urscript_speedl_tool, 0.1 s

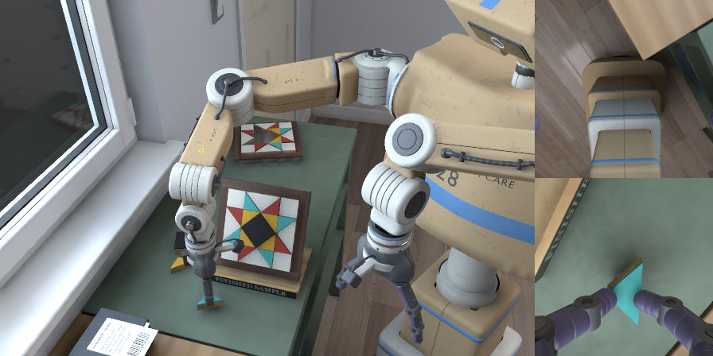R -154 867 734, 0 100 0, 21 0 -98, 12, tips 0 -14 146, 0 15 146. L 157 657 522, 0 100 0, -69 0 73, 126, tips 0 75 146, 0 -74 147. Base. Camera 1730, -2 60 80, 100 3 0

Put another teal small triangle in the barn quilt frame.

speedl(in_tool([-0.062, -0.164, -0.117, 0.00, -0.01, 0.98]), a=5) # right
rq_move(255) # right
set_thumb([0.000, 0.000, 0.000]) # right
set_index([0.000, -0.012, 0.001]) # right
speedl(in_tool([0.000, 0.000, 0.000, 0.00, 0.00, 0.00]), a=5) # left
rq_move(0) # left
set_thumb([0.000, 0.000, 0.000]) # left
set_index([0.000, 0.000, 0.000]) # left
set_base([0.000, 0.000, 0.00])
